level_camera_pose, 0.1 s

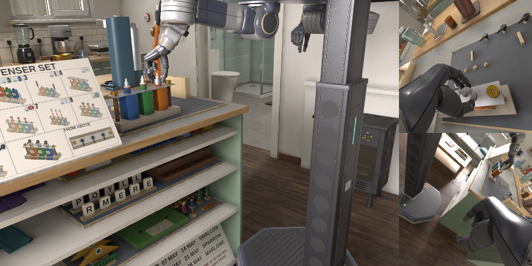R 507 153 1719, 0 100 0, -67 0 -74, 18, tips 15 24 124, 15 70 126, 7 43 74, -10 40 66, -21 39 59. L -168 210 1301, 0 100 -1, 94 -1 -35, 25, tips 16 -27 124, 24 -66 125, 6 -67 125, -10 -40 60, -21 -40 54. Base. Camera 1247, -1 32 95, 100 3 0
R627538680500600500433500426018t500500500i500500500m500500500r500500500l500500500 L458552575500600499594499465025t500500500i500500500m500500500r500500500l500500500 B500500500

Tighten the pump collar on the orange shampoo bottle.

R626538680500600500433500426018 L458553576500600499574499433010t500483495i499508498m499508497r500499498l500499498
